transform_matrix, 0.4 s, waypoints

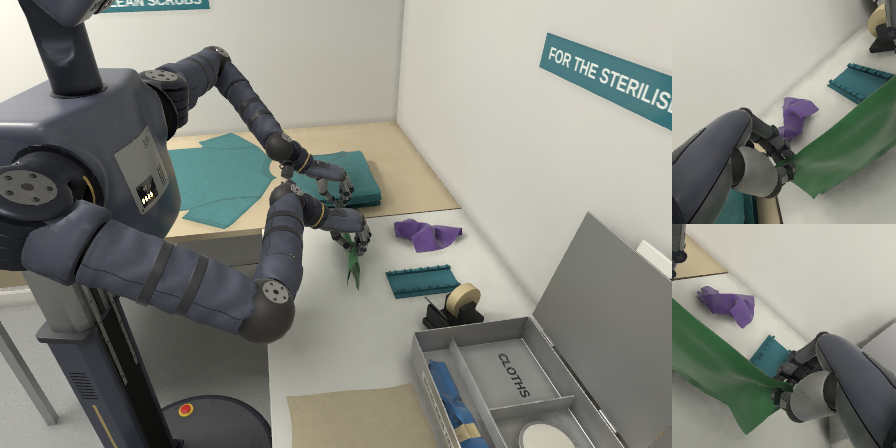R 477 178 983, 25 9 -96, 90 35 26, 0, tips 15 39 123, 21 53 125, 4 54 125, -13 49 122, -27 51 110. L 431 372 982, 26 2 -97, -96 -9 -26, 1, tips 15 -40 122, 21 -56 124, 4 -57 124, -13 -53 122, -28 -55 109. Base. Camera 496 -663 1611, -6 83 -56, 100 6 -1
right matrix: -0.367 0.897 0.247 0.477 0.930 0.355 0.092 0.178 -0.005 0.263 -0.965 0.983; gripper: 0.000; thumb: 0.015 0.039 0.123; index: 0.021 0.053 0.125; middle: 0.004 0.054 0.125; ring: -0.013 0.049 0.122; little: -0.027 0.051 0.110
left matrix: 0.091 -0.962 0.256 0.431 -0.996 -0.088 0.024 0.372 0.000 -0.257 -0.966 0.982; gripper: 0.001; thumb: 0.015 -0.040 0.122; index: 0.021 -0.056 0.124; middle: 0.004 -0.057 0.124; ring: -0.013 -0.053 0.122; little: -0.028 -0.055 0.109
base: 0.000 0.000 0.000

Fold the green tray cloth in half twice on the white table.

right matrix: -0.366 0.871 0.328 0.476 0.930 0.346 0.121 0.162 -0.008 0.349 -0.937 0.969; thumb: 0.016 0.042 0.122; index: 0.021 0.051 0.124; middle: 0.004 0.053 0.124; ring: -0.013 0.050 0.122; little: -0.027 0.052 0.110
left matrix: 0.092 -0.935 0.343 0.431 -0.996 -0.085 0.035 0.356 -0.004 -0.345 -0.939 0.969; gripper: 0.000; thumb: 0.015 -0.042 0.122; index: 0.021 -0.055 0.124
